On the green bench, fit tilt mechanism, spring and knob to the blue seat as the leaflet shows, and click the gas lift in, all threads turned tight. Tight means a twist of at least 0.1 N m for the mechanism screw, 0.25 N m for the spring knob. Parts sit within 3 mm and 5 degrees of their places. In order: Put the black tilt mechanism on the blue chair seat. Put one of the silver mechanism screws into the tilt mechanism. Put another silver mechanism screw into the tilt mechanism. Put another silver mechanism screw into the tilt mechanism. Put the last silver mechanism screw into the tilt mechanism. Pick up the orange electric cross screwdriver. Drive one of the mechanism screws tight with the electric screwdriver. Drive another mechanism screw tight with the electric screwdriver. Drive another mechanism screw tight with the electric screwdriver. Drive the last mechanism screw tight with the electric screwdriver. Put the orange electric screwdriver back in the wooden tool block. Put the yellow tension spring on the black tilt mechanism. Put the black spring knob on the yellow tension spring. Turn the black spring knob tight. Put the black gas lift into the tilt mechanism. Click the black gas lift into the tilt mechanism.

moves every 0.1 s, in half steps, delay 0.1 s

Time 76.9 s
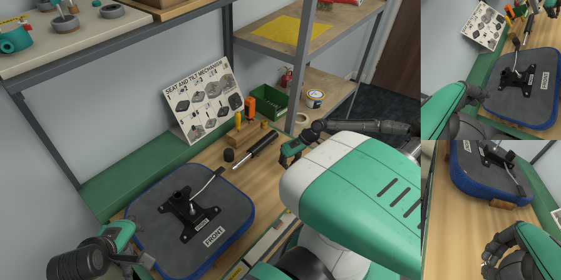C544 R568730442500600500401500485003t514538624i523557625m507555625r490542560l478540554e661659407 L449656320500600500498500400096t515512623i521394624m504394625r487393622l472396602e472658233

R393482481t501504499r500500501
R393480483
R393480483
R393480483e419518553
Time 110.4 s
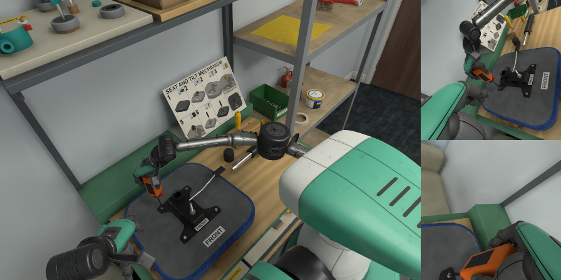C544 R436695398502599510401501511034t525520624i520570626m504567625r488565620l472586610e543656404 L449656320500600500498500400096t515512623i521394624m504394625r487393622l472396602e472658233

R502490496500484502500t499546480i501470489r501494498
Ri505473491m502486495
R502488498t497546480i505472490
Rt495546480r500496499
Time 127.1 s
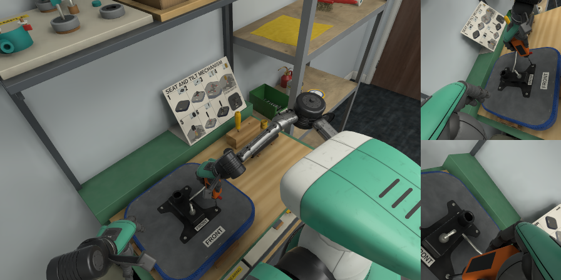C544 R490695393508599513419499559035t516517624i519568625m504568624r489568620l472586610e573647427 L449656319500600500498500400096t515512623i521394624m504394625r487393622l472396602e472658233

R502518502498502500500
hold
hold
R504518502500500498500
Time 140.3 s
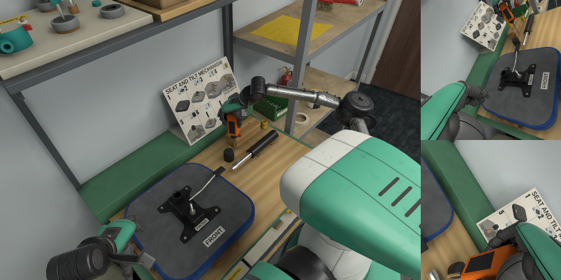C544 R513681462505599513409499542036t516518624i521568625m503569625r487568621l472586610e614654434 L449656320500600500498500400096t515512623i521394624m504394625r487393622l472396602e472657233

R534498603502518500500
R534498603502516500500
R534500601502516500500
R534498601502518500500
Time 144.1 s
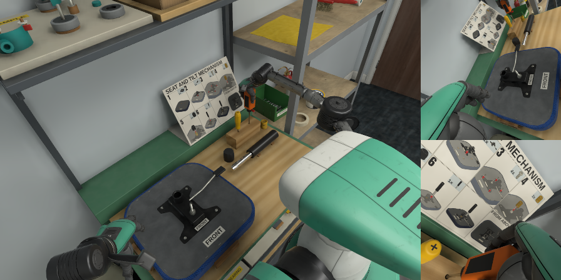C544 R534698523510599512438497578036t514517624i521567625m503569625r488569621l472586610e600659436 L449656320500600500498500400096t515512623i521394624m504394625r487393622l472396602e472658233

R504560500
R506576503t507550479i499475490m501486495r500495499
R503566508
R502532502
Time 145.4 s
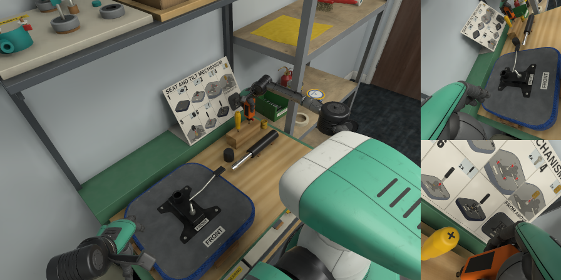C544 R534711523511599511438498579036t516518624i523567625m503569625r487569621l472586610e600664436 L449656320500600500498500400096t515512623i521394624m504394625r487393622l472396602e472658233

Rt502549479r501493498
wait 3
Rt501548481i497475491
R500502500t499524495i498488497m501493498r501497499l500501500
Rt501500500i501500500m500500501r501500500l500501500
Rt500499500i501501500m500501500r500501500
Rt500499500i501502500m500502500r500502500l500502500
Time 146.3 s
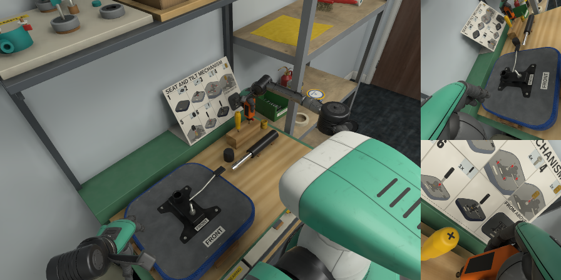C544 R534711523510599512438497579039t516515625i523568626m504570626r487569621l472587610e600664436 L449656319500600500498500400096t515512623i521394624m504394625r487393622l472396602e472658233

Rt500499499i500502499m500502499r500503500l500502499
Rt500498500i500503500m500503500r500504500l500504499
Rt500496500i499509500m500508500r500509500l500509497
Rt500496500i499511500m500509500r500510500l500510496
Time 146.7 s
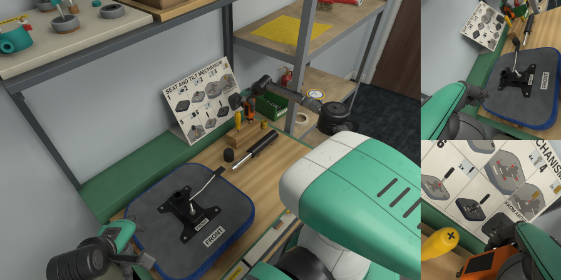C544 R534711523511599512438497578044t516513624i523571625m504573625r487573621l472590609e600664436 L449656320500600500498500400096t515512623i521394624m504394625r487393622l472396602e472658233

Rt500498500
Rt500501500i499504500l500503499
Rl500499500
hold
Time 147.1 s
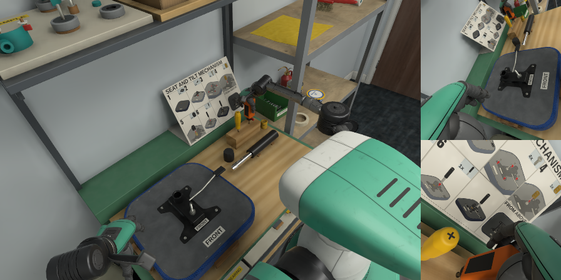C544 R534711523511599512438497579055t515511624i522581625m504581625r487582621l472599605e600664436 L449656320500600500498500400096t515512623i521394624m504394625r487393622l472396602e472658233

R500492500t500495500i499506500m500506500r501506500l500503499
R500480500t500492500i500508500m500508500r501508500l500507497
R500462500i500507500r500507500l500506497
R500448498l500502499
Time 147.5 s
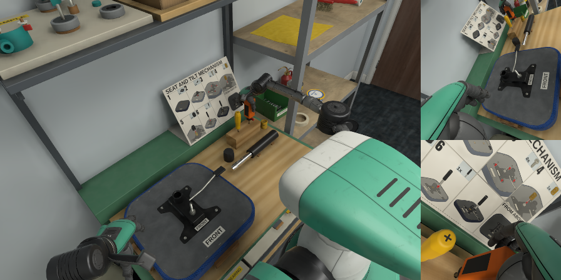C544 R534708523511599512438497579066t515506624i521587626m503587625r488588622l472599605e600664436 L449656320500600500498500400096t515512623i521394624m504394625r487393622l472396602e472658233

R500438498l500498501
R500440500l500497502
R500448500l500497502
R500460500l500497502
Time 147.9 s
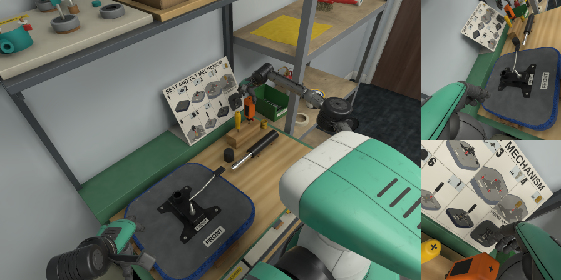C544 R534696523511599512438497579070t515504624i521589626m503589625r487590621l472598606e600659436 L449656319500600500498500400096t515512623i521394624m504394625r487393622l472396602e472658233

R500478500l500497502
R500492500l500496502
Rl500496502
hold
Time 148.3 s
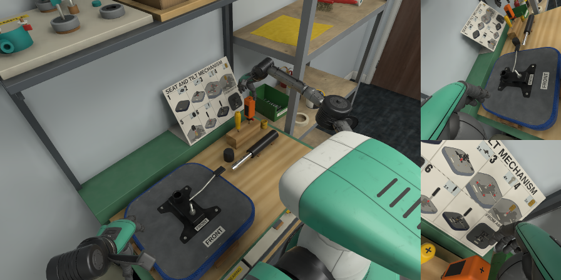C544 R534691523511599512438497579070t515504624i521589626m503589625r487590621l472594608e599657435 L449656320500600500498500400096t515512623i521394624m504394625r487393622l472396602e472658233

hold
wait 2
R500504500
hold
hold
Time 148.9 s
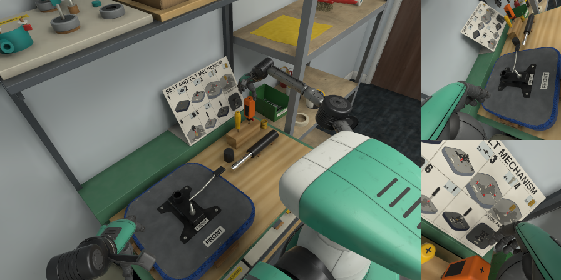C544 R534691523511599512438497578070t515504624i521589626m503589625r487590621l473590609e599657435 L449656320500600500498500400096t515512623i521394624m504394625r487393622l472396602e472658233

hold
Ri500501500m501501500
Rt500496500i501506500m501504500r500492499l500499500
Rt500490500i502512500m501509500r501472490l503479502
R500502500t500486499i502514499m502514500r502455467l506454487
Rt500488499i501509499m502513500r503460453l506452463
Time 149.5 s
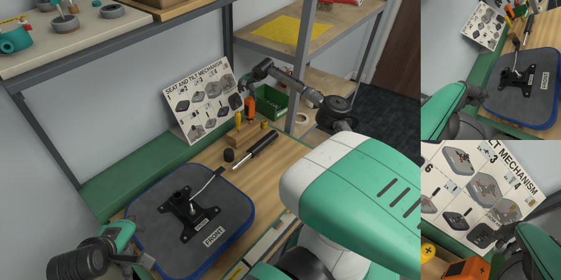C544 R534691523511599512438497578084t515497624i523598626m504595625r488571616l474578612e599657435 L449656320500600500498500400096t515512623i521394624m504394625r487393622l472396602e472658233

Ri501505499r502478459l504471452
Rm501504500l501494463
Rr500499493l499502483
Rt500503501i500499500m500500499r500501495l500501495
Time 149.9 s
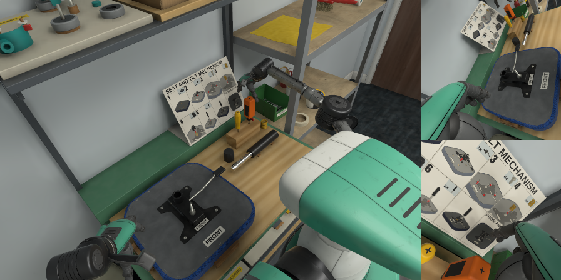C544 R534691523511599512438497578096t515488623i524605624m506606625r490539570l479538563e598657435 L449656320500600500498500400096t515512623i521394624m504394625r487393622l472396602e472658233

R514500504498504502500t500510501i500494501m500494500l500500498
R533500512495510505500t500515501i500489501m500488500
R560498523493516509500t500513500i500491499m500487500r500500499
R579496532491522511500t500510500m500488500
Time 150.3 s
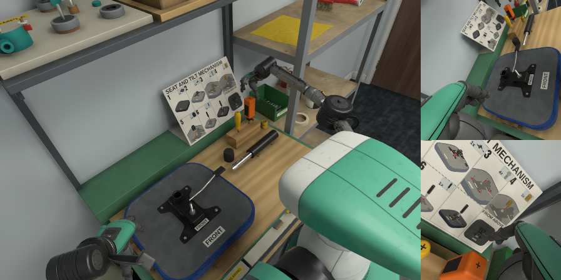C544 R538691525509599509442498581081t515500625i523595627m507598625r490540566l479539559e600657435 L449656319500600500498500400096t515512623i521394624m504394625r487393622l472396602e472658233

R589506535490526513500i500494499m500488500
R585526532490526513500t500508500i500490500m500489500
R564556524493520509500i500497501m499500500e520514500
R533582512496510503500t500511499i500497500m500500499r500500498l500501498e514522500
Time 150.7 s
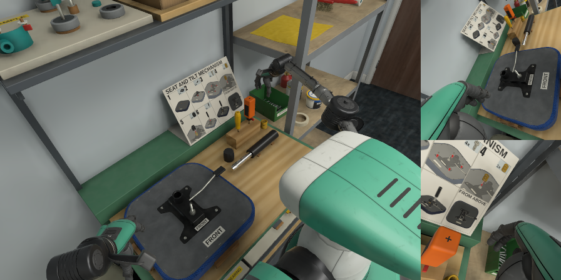C544 R556694532500600501457499590060t515509625i523585625m506583625r490540566l479539559e604658436 L449656319500600500498500400096t515512623i521394624m504394625r487393622l472396602e472658233

R512598503t500502500i500497500m500498500r500499500l500501500e512530499
R502604500t500501500i500498500m500496500r500500499
R500600500t500506500i500495500m500493500r500500498l501500499
R500596500t500499500i501500500m500500501r500501501l501500501
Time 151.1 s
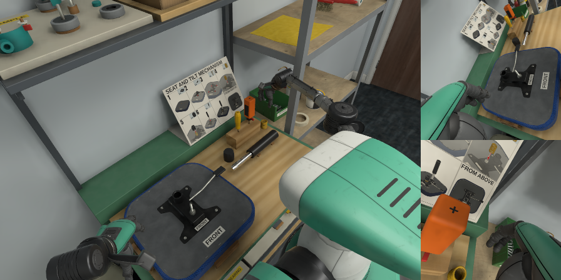C544 R558714533500600500459500591054t515514624i523583626m506582625r490540565l478540559e606665436 L449656320500600500498500400096t515512623i521394624m504394625r487393622l472396602e472658233

R500582500t500497500i500498500m500499500r500500501
R500562500m500501500
R500536500t500497500
R498516498
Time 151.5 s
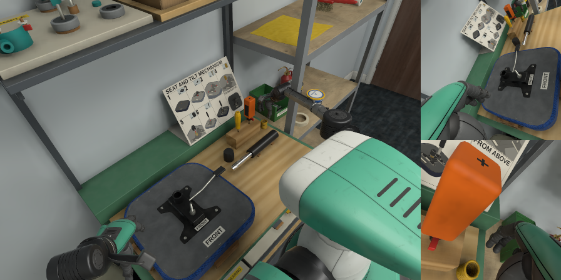C544 R558730533500600500460500591053t515513624i524581626m506581625r490540566l479540560e604672435 L449656320500600500498500400096t515512623i521394624m504394625r487393622l472396602e472658233

R500504500
hold
hold
R500512500500504500500
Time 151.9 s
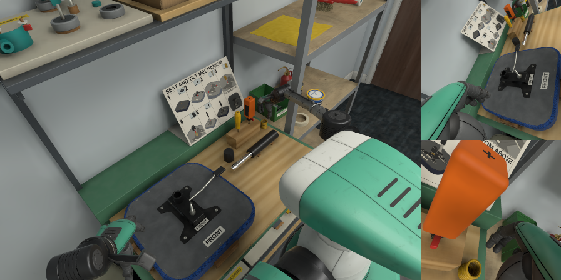C544 R558730533500600500460500591054t515512624i523581626m506581625r490540566l479540560e604673435 L449656319500600500498500400096t515512623i521394624m504394625r487393622l472396602e472658233

R500528502500510500500
R500538502500514500500
R502538502502512500500
R500538500
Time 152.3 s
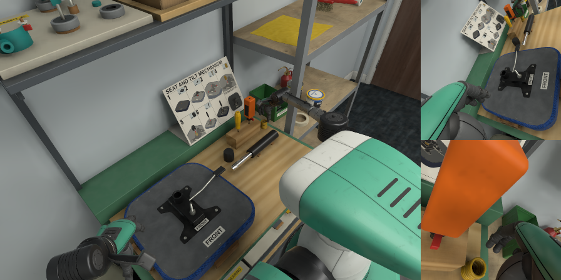C544 R558736533500600500466500594054t515512624i523581626m506581625r490540566l479540560e602675435 L449656320500600500498500400096t515512623i521394624m504394625r487393622l472396602e472658233

R500538500500502500500
R500534502
R500532500
R500524500
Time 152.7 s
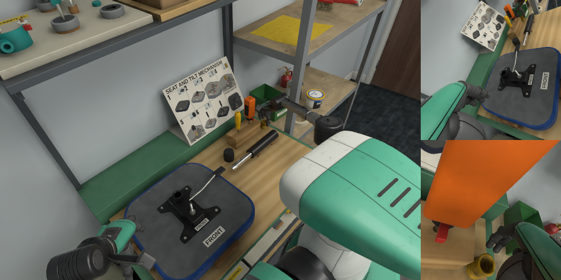C544 R558743533499600500468500595054t515512624i523581626m506581625r490540566l479540560e599678434 L449656320500600500498500400096t515512623i521394624m504394625r487393622l472396602e472658233

hold
hold
R502502502t500501500
Rt500505500i500495500m500495500
